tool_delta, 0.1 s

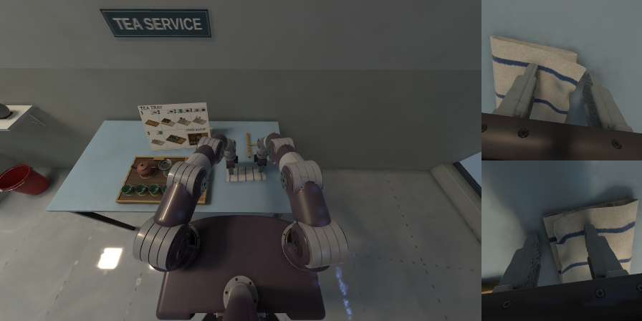R 124 892 526, 0 100 -6, 6 -6 -100, 52. L -61 893 510, 0 100 -8, -6 8 100, 55. Base. Head 0 57. Camera 913, 0 84 54, 100 0 0

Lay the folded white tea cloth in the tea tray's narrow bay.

R500501502 L500499502500500500500
